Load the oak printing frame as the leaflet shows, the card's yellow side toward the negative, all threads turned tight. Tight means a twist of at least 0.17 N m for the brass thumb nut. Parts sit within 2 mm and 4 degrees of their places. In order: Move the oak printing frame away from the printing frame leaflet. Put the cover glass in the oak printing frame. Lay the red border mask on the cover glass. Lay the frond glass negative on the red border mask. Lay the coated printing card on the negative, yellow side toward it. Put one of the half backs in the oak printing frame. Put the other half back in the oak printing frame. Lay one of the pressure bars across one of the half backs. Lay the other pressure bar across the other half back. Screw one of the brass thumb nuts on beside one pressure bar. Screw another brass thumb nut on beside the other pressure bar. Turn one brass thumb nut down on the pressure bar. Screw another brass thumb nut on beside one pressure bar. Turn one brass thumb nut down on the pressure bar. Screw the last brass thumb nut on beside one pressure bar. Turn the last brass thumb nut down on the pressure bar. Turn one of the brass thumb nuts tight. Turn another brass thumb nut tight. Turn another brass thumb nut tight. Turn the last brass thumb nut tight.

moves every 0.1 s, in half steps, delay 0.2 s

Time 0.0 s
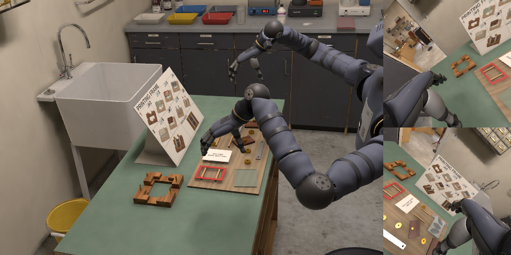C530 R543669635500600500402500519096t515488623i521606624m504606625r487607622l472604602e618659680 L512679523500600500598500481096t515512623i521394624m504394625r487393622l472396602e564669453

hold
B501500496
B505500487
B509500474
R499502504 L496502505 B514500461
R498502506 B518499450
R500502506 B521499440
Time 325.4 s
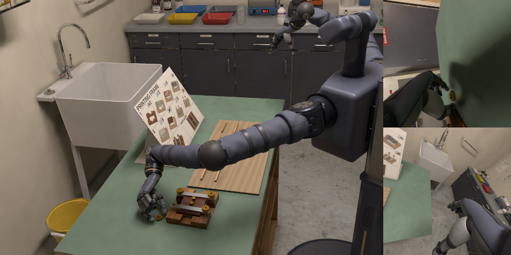C530 R592669707500600500434500576096t515488623i521606624m504606625r487607622l472604602e679659696 L452738518547565439578501562020t515478624i515429625m506457574r490460566l478461560e504676511

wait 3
L498500501
Lt502501501
L497500503
L499500504
L499500504
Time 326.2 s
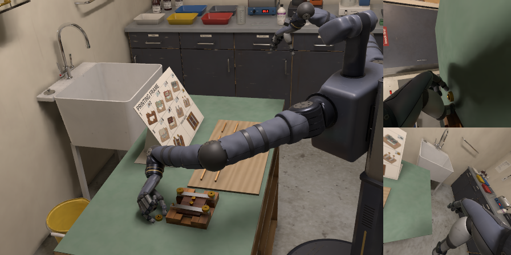C530 R592669707500600500434500576096t515488623i521606624m504606625r487607622l472604602e679659696 L452739518546565439579502562020t514478624i515429625m506457574r490460566l478461560e503676511

hold
Lt503500500
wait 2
Lt501494500i500504501
hold
Lt501493500i500505500
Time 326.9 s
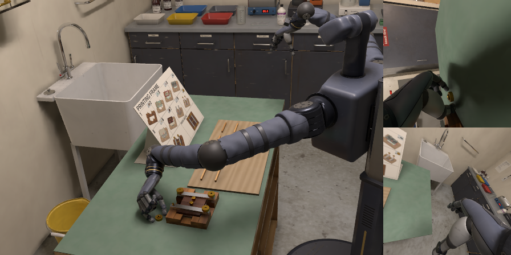C530 R592669707500600500434500576096t515488623i521606624m504606625r487607622l472604602e679659696 L452739519546565439579502562020t514478625i515429625m506457574r490460566l478461560e503677512

Lt501494500i500507500
Lt501494500i500507500
Lt501498499i500502499
Lt501494498i501506498r500500499l500500499
Lt501491497i501509497m500500497r500500497l501500497
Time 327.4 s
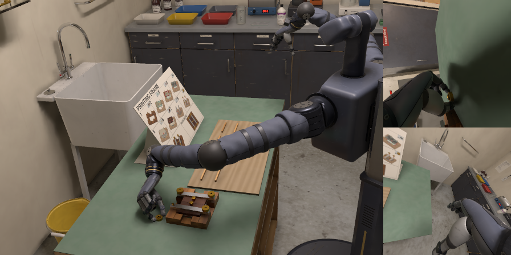C530 R592669707500600500434500576096t515488623i521606624m504606625r487607622l472604602e679659696 L452739519546565439579502562011t514472625i515435627m506457574r490460566l478461560e503677512

Lt501493499i500505499
Lt501494499m500500497r500500497l501500497
Li501505499m500500497r500500497
Lm500500497l500499498
hold
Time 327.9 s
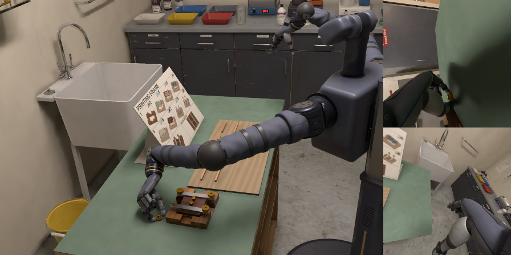C530 R592669707500600500434500576096t515488623i521606624m504606625r487607622l472604602e679659696 L452739519546565439579502562010t514471625i515436626m506456571r490460563l479461556e503677512

L500496500m500500498r500499499l500499499
L500486500
L499480498503502503500
L498480493510504507500
L497480489520504512500
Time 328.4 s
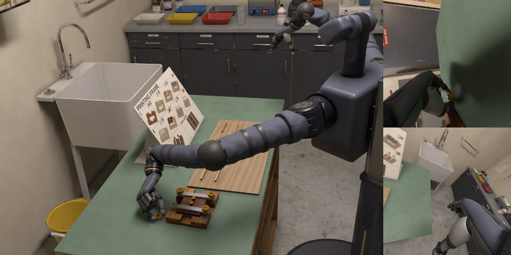C530 R592669707500600500434500576096t515488623i521606624m504606625r487607622l472604602e679659696 L452737519545565439579502561010t514471625i515436626m506456568r490459561l479460555e503676512

L495484482528506518500
L492488477535508524500
L492490477539510525500i501507498r499499499
L492490475539510525500i501506498
L492490475538510527500
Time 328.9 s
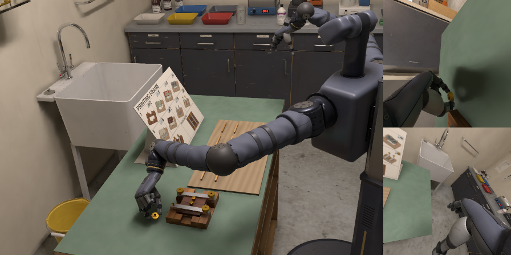C530 R592669707500600500434500576096t515488623i521606624m504606625r487607622l472604602e679659696 L450734515530584455582501557010t514471625i515436626m506456567r490459560l479460555e510671498

L492492475538510527500t501492498i501507498m500500499r500500499l500500499
L492492475539510525500t501494498i500506498
L491496474541508524500t501492498i500507498
L491500474542508522500t501491498i501508498m500499498r500499499l500500499
L491502474542510522500t501490498i501509498r500499498l500499498
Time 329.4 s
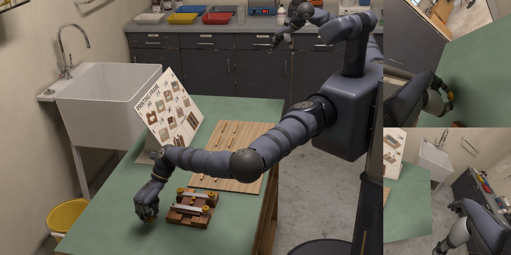C530 R592669707500600500434500576096t515488623i521606624m504606625r487607622l472604602e679659696 L446732510505599487587502549010t515471624i515436625m506456567r490459559l478459554e525665480

L491506474542510520500t501489497i502510497m500499498r500499498e558500462
L489508472543510518500t501488497i502512497m500500498r500499498e552508469
L489510472545510519500
L491512474542510520500l500500499
L490510476540508520500e527512487
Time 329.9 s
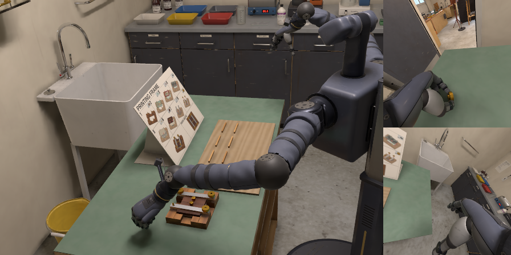C530 R592669707500600500434500576096t515488623i521606624m504606625r487607622l472604602e679660696 L443734505488596526591500542010t515470624i516436625m506455564r490457557l478458552e540664469

L490510476537508517500e517526490
L490508476531506515500e521550491
L491506481523504513500t501490497i501510497e521562493
L496504493514502508500t501494498i500506498e513550497
L499502498507502504500t501495499i500505499m500500501r500500501l501500501
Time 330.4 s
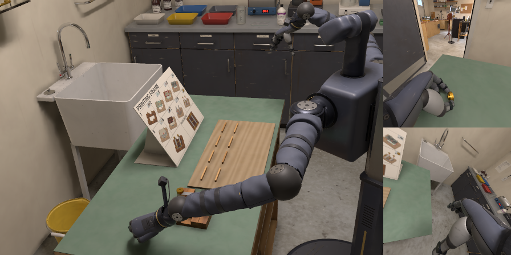C530 R592669707500600500434500576096t515488623i521606624m504606625r487607622l472604602e679659696 L440736500477579557593502536010t514470624i516436626m506455563r490457556l478459551e547670466

Lm500500502r500501502l501501502
Lm500500503r500501502l501501502
Lr500501502
hold
hold
L500502500
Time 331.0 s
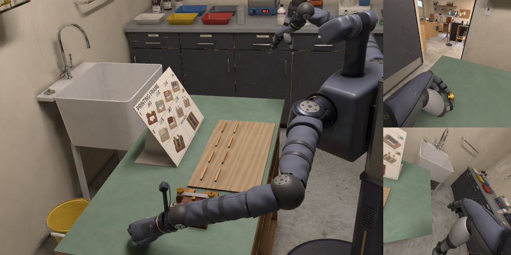C530 R592669707500600500434500576096t515488623i521606624m504606625r487607622l472604602e679659696 L439736499476575562594502534011t515471624i515435626m506456566r490458559l479460553e550678465

L500506500
L500508500
L500506500
L502504501
hold
hold
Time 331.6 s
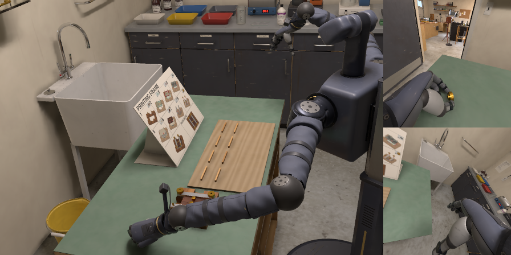C530 R592669707500600500434500576096t515488623i521606624m504606625r487607622l472604602e679659696 L439738499476575562594502534011t515471624i515435626m506455566r490458559l479460553e549679466

hold
Lt500497499i501503499
Lt499500500i500501500
Lt500502500i500498500
Lt500503500i499497500
Lt501504500i500496500
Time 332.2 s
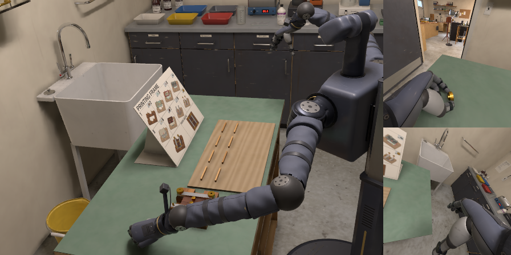C530 R592669707500600500434500576096t515488623i521606624m504606625r487607622l472604602e679659696 L439738500476575562594502534012t514472625i515435626m506455566r490458559l479460553e549679466

Lt501505500i500494500m500500502r500500502l500500502
Li500496500m500502504r500502503
Lt500502500m500501505r500502503
Lm500500505r500501503l500500502
Li500501500m500500502
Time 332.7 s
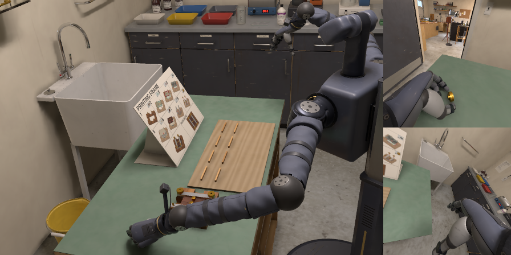C530 R592669707500600500434500576096t515488623i521606624m504606625r487607622l472604602e679659696 L439738500476575562594502534020t515477625i515428626m506457569r490460562l478460555e549679466

L499498502493500496500m500500502r500500502l500500502
L497494503477500492500m500500502r500500502l500500502e474436505
L497494510464500488500
L498494514455502483500e455430521
L496496515451502482500l501501502
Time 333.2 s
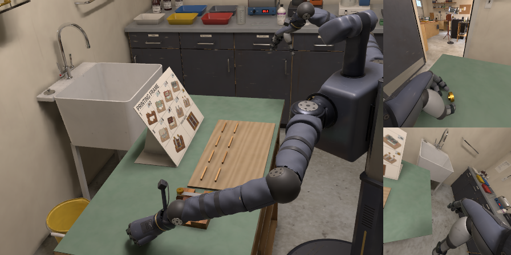C530 R592669707500600500434500576096t515488623i521606624m504606625r487607622l472604602e679659696 L439737499479582553594502534020t515478625i515429626m507457574r490460565l478460558e547673466

L493494510450498484500
L495496509450498484500l500501501
L495496509449500482500
L497498512449500482500
L497500512449500482500
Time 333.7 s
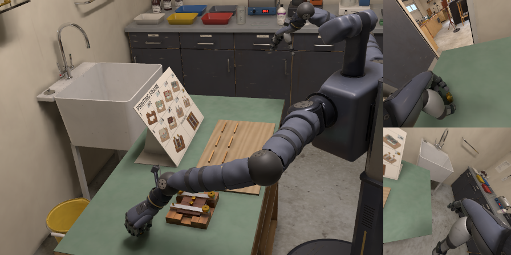C530 R592669707500600500434500576096t515488623i521606624m504606625r487607622l472604602e679659696 L439737501493599511594503533020t515478625i515429626m507457574r490460566l479461560e536662472

L497502512449500482500
L497504510451500482500l501500500
L495504509451500482500
L495506509449500482500
L497508510449500482500
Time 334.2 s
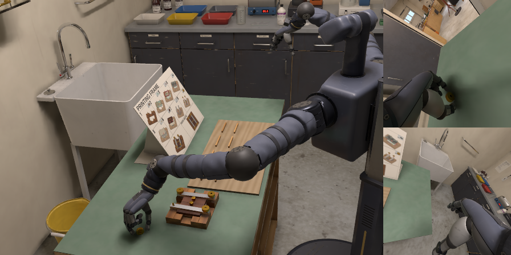C530 R592669707500600500434500576096t515488623i521606624m504606625r487607622l472604602e679659696 L438737502509593465595502532020t515478625i515429626m507457574r490460566l479461560e522665482

L498510508451500482500
L498508506458500486500
L501504504472500490500
L501502502485500496500
L500500500
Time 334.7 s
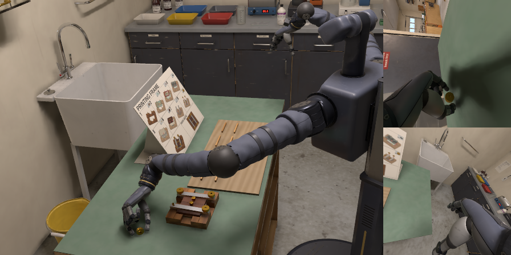C530 R592669707500600500434500576096t515488623i521606624m504606625r487607622l472604602e679659696 L438738503522568430595502531020t515478625i515429626m507457574r490460566l479461560e510673497

hold
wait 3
Lt500494500i500507500
hold
Lt500495500i500507500
Lt500495500i501507500
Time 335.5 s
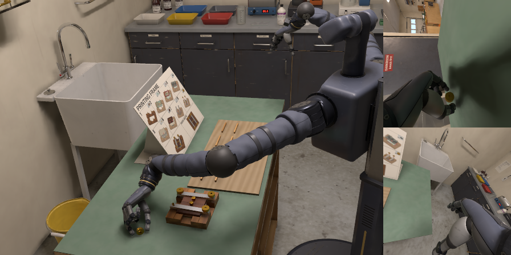C530 R592669707500600500434500576096t515488623i521606624m504606625r487607622l472604602e679659696 L438738503522565427595502531018t515477625i515430626m507457574r490460566l479461560e509674499

Lt500498500i500503500
Lt501496499i501506498m500500499
Lt501491497i502510496m500500497r500499498l500500498
Lt501488497i502512496r500500497
Lt501488497m500500497r500500497l501500497
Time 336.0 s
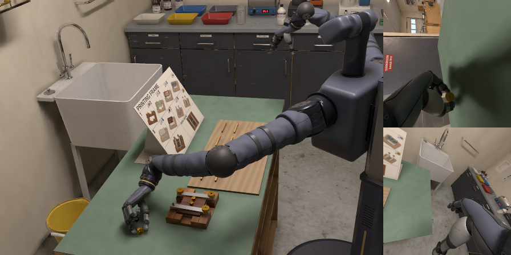C530 R592669707500600500434500576096t515488623i521606624m504606625r487607622l472604602e679659696 L438738503522565427595502531011t515472625i515437626m507457574r490460566l479461560e509674499

Lm500500497r500500497
Lm500500497r500500497l501500497
Lm500500497r500500497
hold
L501494498506500502500m500500497r500499497l500500498
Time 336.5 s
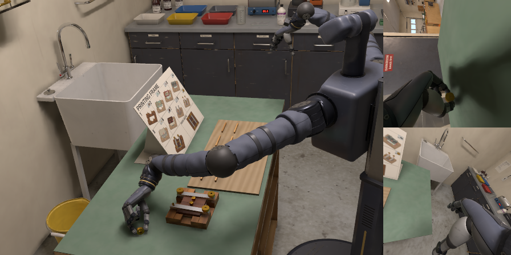C530 R592669707500600500434500576096t515488623i521606624m504606625r487607622l472604602e679659696 L438738503522565427595502531010t515472624i516438625m507456569r490460561l479461556e509674499

L501486496517500505500
L502484494530500511500m500500497l500499498
L504486493541500516500
L504488493549500518500t501488497m500499498r499499499l500499499
L503492490551500518500
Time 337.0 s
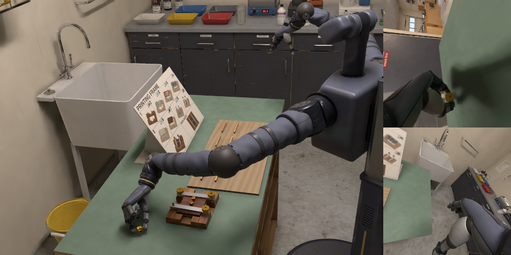C530 R592669707500600500434500576096t515488623i521606624m504606625r487607622l472604602e679659696 L438736503520574436595502531010t515472624i516438625m507456565r491459558l479460553e512671495

L503494490551500518500e551476446
L505496491551500517500r500499499l500499499e554484449
L505498491551500517500
L503498488551500518500
L503500490551502518500
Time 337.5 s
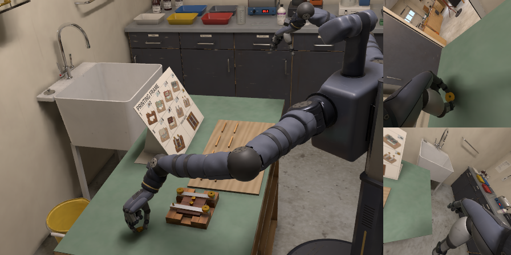C530 R592669707500600500434500576096t515488623i521606624m504606625r487607622l472604602e679659696 L438735502505597476595503532011t515472624i516438625m507455563r490458556l479459552e525664480

L505500491551500518500
L505502489551500518500
L505502491551500518500
L503504490551500517500e535516481
L503508490550500516500e535538481
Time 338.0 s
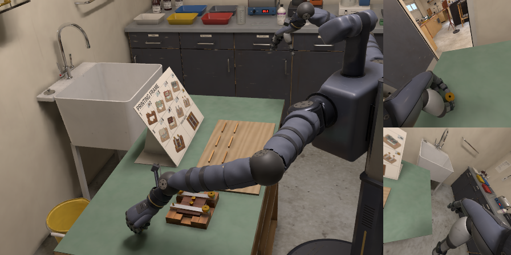C530 R592669707500600500434500576096t515488623i521606624m504606625r487607622l472604602e679659696 L439735501489597524594502533011t515472624i516438625m507455563r490458556l478459551e538662471

L501510490539500515500e533558484
L500510494526500511500e528560489
L501508498515500506500e514542496
Le509518498
L502502501
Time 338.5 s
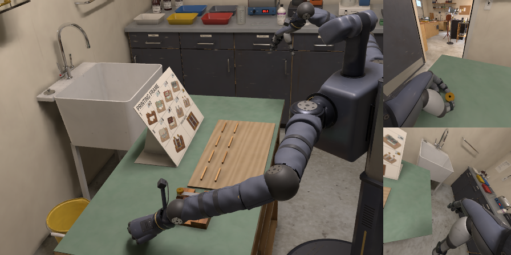C530 R592669707500600500434500576096t515488623i521606624m504606625r487607622l472604602e679659696 L439737500477578558594502534011t515472624i516438625m507455563r490458556l478459551e546672466

hold
L500500500
hold
hold
L500502500
L500504500
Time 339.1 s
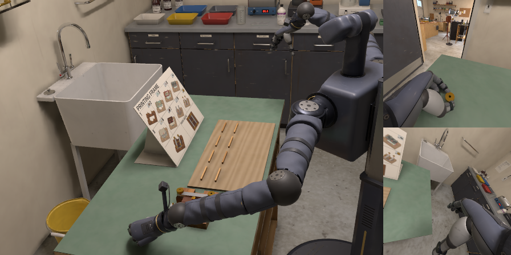C530 R592669707500600500434500576096t515488623i521606624m504606625r487607622l472604602e679659696 L439737501476576560594502534011t515472624i516438625m507455563r490458556l478459551e547675466

L500504500
Lt502488497i501510497r500499500
hold
hold
Lt501494499i501505499
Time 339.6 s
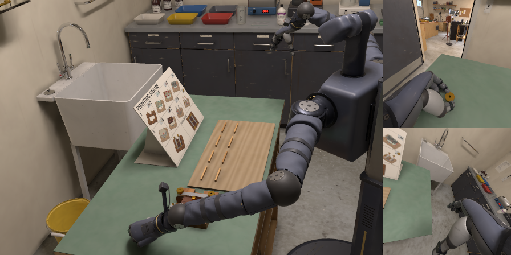C530 R592669707500600500434500576096t515488623i521606624m504606625r487607622l472604602e679659696 L439738500476576560594502534011t516472624i515438625m507455563r490457556l478459551e547675466

Lt499500500i501500500r500501500
Lt499502500i500499500
Lt500503500i500498500
Lt500504500i500497500
Lt500505500i500493500m500500502r500501502l500501501
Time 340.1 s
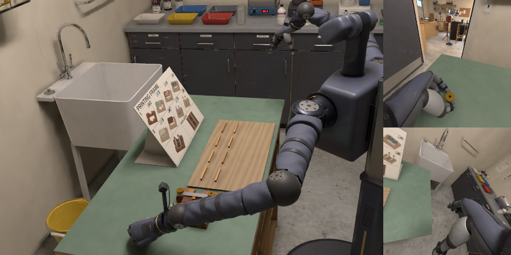C530 R592669707500600500434500576096t515488623i521606624m504606625r487607622l472604602e679659696 L439738501476576560594502534013t515474625i516436626m507455563r490458556l478459551e547675466

Lt500503500m500500506r500501506l501503503
Ll500502505
Lm499500506
Lm499501505r500500502l500500502
L500490500494502498500m500500502r500500502l501500502
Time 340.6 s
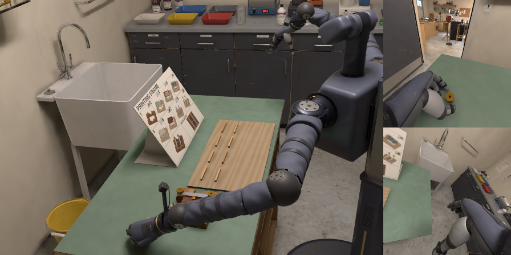C530 R592669707500600500434500576096t515488623i521606624m504606625r487607622l472604602e679659696 L439738501476576560594502534021t515478625i515429626m507455569r490459562l478461555e547675466

L499472502485506496500m500500502
L498460508469512491500m500500502r500500502l500500502
L497460510453518489500l500500502
L496464513443520488500r500500502
L497468512441520488500r500501501
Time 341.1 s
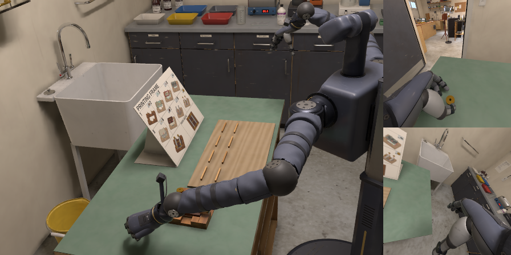C530 R592669707500600500434500576096t515488623i521606624m504606625r487607622l472604602e679659696 L439733501483586548596503527021t515478625i516428626m506456574r490459564l479461558e545667467

L495472511445520489500l500500501
L496476507453518491500
L498484506467512493500
L499492502484506498500
hold
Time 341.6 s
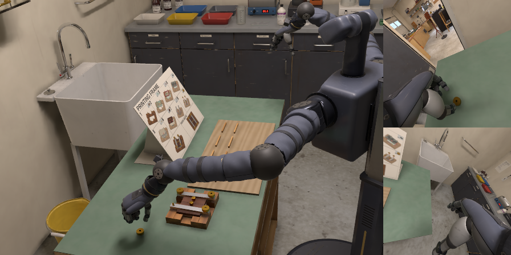C530 R592669707500600500434500576096t515488623i521606624m504606625r487607622l472604602e679659696 L438725502497600502600503508021t515478625i516428626m506456574r490460566l479461560e537657472

L502500501500500500500
L502500501
hold
Li500499500m500500501
Lt500508501i501490501m499499510
Lt499520501i502479501m499491531
Lt500528499i506473499m498463546
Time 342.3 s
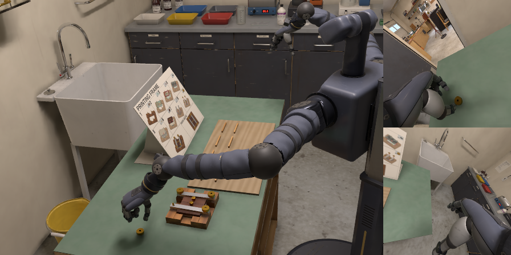C530 R592669707500600500434500576096t515488623i521606624m504606625r487607622l472604602e679659696 L439725502498600499600502507022t515479625i516427626m506456575r490460566l479461560e536657472

Lt500525497i505481498m501441537
Li505488498m501457518
Lm502475502
Li502497499m501489499
Lm500493499
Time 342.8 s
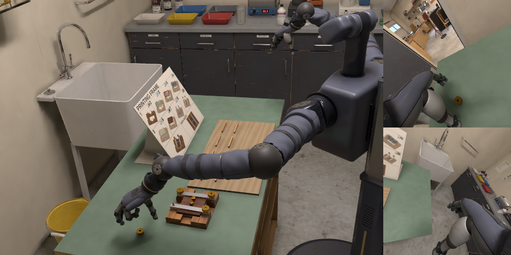C530 R592669707500600500434500576096t515488623i521606624m504606625r487607622l472604602e679659696 L439725502498600499600502507096t515511623i523396625m506402626r490460566l479461560e536657472

hold
L500504500t500487502i500511501m500508500
L501516498501500498500t500483501i500516501m500512500
L502524499501500496500t500485501i500514501m500512500
L502522501t500489500i500512500m500512500
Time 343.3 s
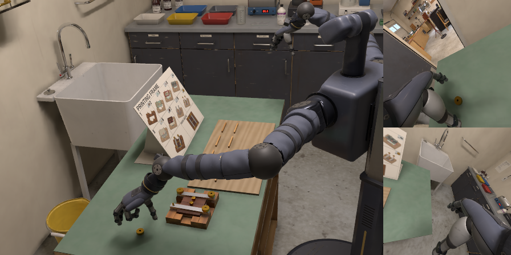C530 R592669707500600500434500576096t515488623i521606624m504606625r487607622l472604602e679659696 L439726502498600499600502507089t515505624i524402625m506399625r490460566l479461560e536657472

L500514500501500498500t500486500i500512500m500512500
L500508500t500487500i500511500m500512500
L500504500t500489500i500511500m500512500
L502502501t500498500i500505500m500511500
Lt500498500i500504500m500505500
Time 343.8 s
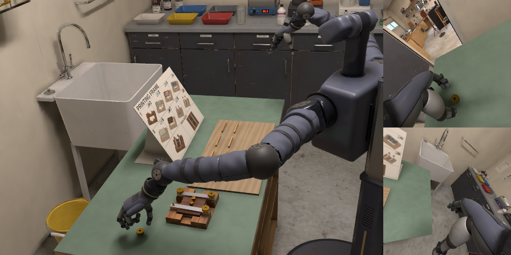C530 R592669707500600500434500576096t515488623i521606624m504606625r487607622l472604602e679659696 L439730502500600499600500507047t515483625i524422626m506419625r490460566l479461560e534658473

L500500500i500502500
Lt501489498i499507499m500504499r500499499l500500498
Lt500498500i500502500m500502500r499500500l501500500
Li500499500
Lr500500501l500500501
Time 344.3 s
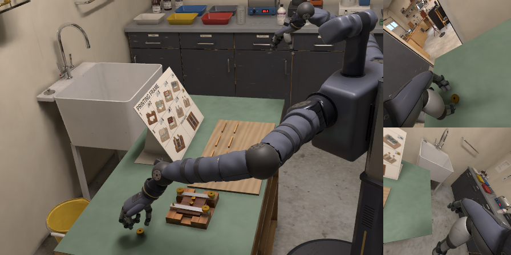C530 R592669707500600500434500576096t515488623i521606624m504606625r487607622l472604602e679659696 L439730502500600499600500507030t515475624i523431625m506428625r490460565l478461559e534658473

hold
L500506500i500499500
L500520500
L500530500
L500530500
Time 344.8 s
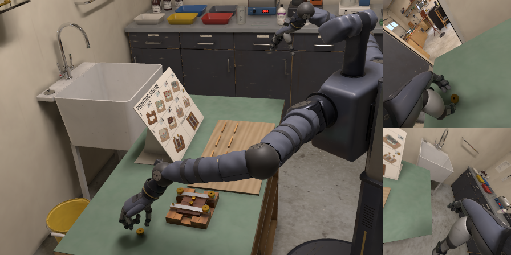C530 R592669707500600500434500576096t515488623i521606624m504606625r487607622l472604602e679659696 L439731502500600499600500507035t515478625i523428625m506428625r490460566l478461560e534658473

L500524500
L500516500e498508501
L502512499e500506500
Le500502500
L500500500
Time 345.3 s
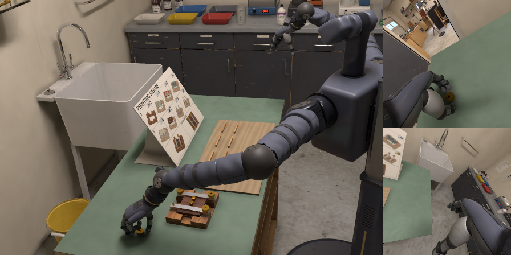C530 R592669707500600500434500576096t515488623i521606624m504606625r487607622l472604602e679659696 L439738502500600499600500507035t515478625i524428625m506428625r490460566l478461560e532659475

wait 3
Lt500494500i500505500m500505500
hold
Lt500494500i500505500m500505500
Lt500495500i500505500m500505500
Lt500495500i500505500m500505500
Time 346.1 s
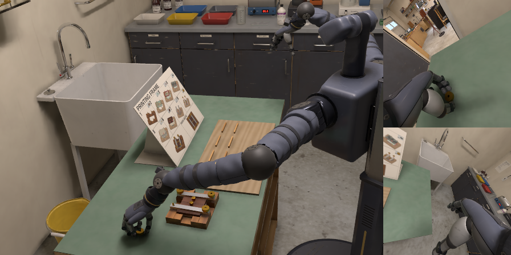C530 R592669707500600500434500576096t515488623i521606624m504606625r487607622l472604602e679659696 L439738502500600499600500507026t515473625i524433625m506433625r490460566l478461560e532659475

Lt500495500i500505500m500505500
Lt500496499i500502499m500502499
Lt501491497i499503499m500503498r500500498l500499498
Lt501485495i499506498m500506497r500500497l501500497
Lt501485495i499507498r500500497l501499497
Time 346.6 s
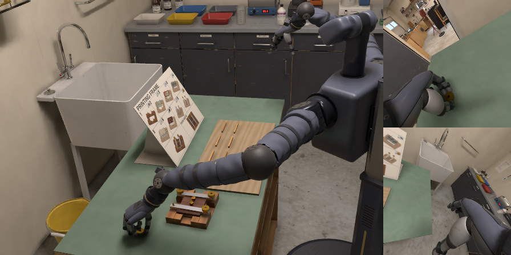C530 R592669707500600500434500576096t515488623i521606624m504606625r487607622l472604602e679659696 L439738502500600499600500507020t515471625i524436626m506436626r490460566l478461560e532659475

Li499508498m500508497r500500497l501499497
Lr500500497
Lr500500497l500500498
Lr500500497l500500498
hold
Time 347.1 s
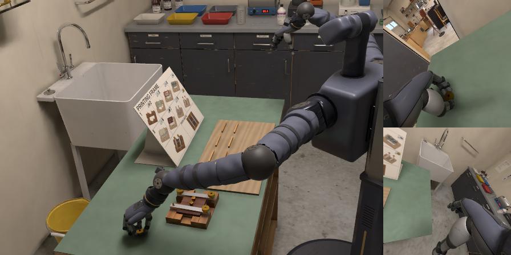C530 R592669707500600500434500576096t515488623i521606624m504606625r487607622l472604602e679659696 L439738502500600499600500507018t515469624i524436626m506437625r490460561l479460555e532659475

L500492500t501486496r500499497l500499498
L500476500
L500460500
L502454501t501488497i499507498m499506498r499499499l500499499
L503452503t501491498i499506498m500505498
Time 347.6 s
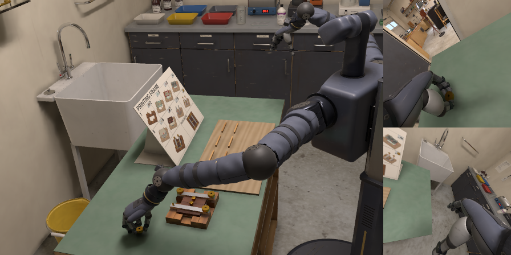C530 R592669707500600500434500576096t515488623i521606624m504606625r487607622l472604602e679659696 L439735502500600499600500507018t515469624i524436626m507437625r490459557l478459552e533659474

L507452506501502498500r500499499
L517458513499506498500t501490497r500499499l500500499
L538470529500512500500t501489497e527492485
L556482545500518500500e535494481
L570492553500522500500
